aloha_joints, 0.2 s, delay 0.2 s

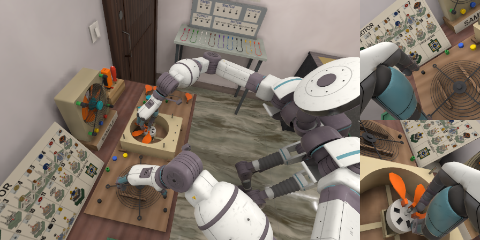R joints 119 54 -74 103 72 -62 17, 837 -206 912, 11 -2 -99, 85 53 8, 8, tips 21 36 153, 24 76 155, 9 52 91. L joints 133 45 -79 94 77 -72 30, 863 164 1018, 0 0 -100, -94 34 0, 119, tips 22 14 152, 30 -130 154, 6 -130 154. Torso joints 272. Base. Camera 860 443 1697, -20 -64 -74, -98 17 11
[2.319, 0.792, -1.388, 1.644, 1.346, -1.260, 0.529, 1.00, 0.022, 0.014, 0.152, 0.030, -0.130, 0.154, 0.006, -0.130, 0.154, 2.074, 0.942, -1.292, 1.792, 1.252, -1.077, 0.302, 0.07, 0.021, 0.036, 0.153, 0.024, 0.076, 0.155, 0.009, 0.052, 0.091, 0.272, 0.000, 0.000, 0.000]

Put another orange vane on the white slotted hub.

[2.318, 0.792, -1.388, 1.644, 1.346, -1.260, 0.529, 1.00, 0.022, 0.014, 0.152, 0.030, -0.130, 0.154, 0.006, -0.130, 0.154, 2.077, 0.941, -1.290, 1.792, 1.255, -1.081, 0.301, 0.06, 0.021, 0.037, 0.154, 0.024, 0.075, 0.155, 0.009, 0.053, 0.092, 0.272, 0.000, 0.000, 0.000]
